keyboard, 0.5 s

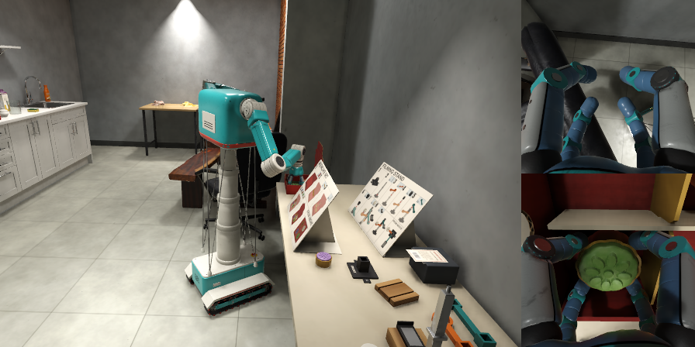R 224 669 1741, 0 100 1, 71 1 -71, 56, tips 0 -34 123, 35 0 123, 0 35 123, -34 0 123. L 38 383 2383, 70 71 6, 57 -50 -66, 35, tips 0 24 123, 24 0 123, 0 -24 123, -24 0 123. Base. Camera 700, 1 32 95, 100 -3 0

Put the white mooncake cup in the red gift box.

R> r31 z6 thumb 0 -3 0 index 3 0 0 middle 0 3 0 ring -3 0 0
